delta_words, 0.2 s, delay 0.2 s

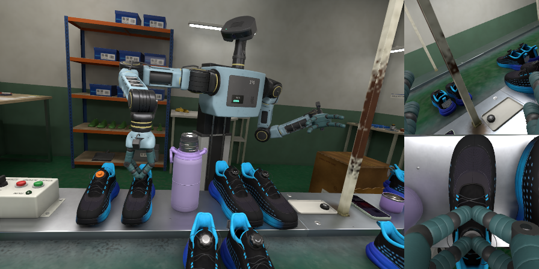R -169 273 623, 0 100 0, -99 0 -13, 0, tips 19 -6 131, 19 6 131, -19 6 130, -19 -7 131. L 550 112 925, -34 6 -94, -88 33 34, 112, tips 19 66 131, 19 -66 131, -19 -66 131, -19 66 131. Base. Camera 399, 2 21 98, 100 -9 0

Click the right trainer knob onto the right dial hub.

R right 1 up 8 near 8 tipaway 0t500502498i500495498m500496499r500504499 L down 1 near 1 tipaway 0 B500500500
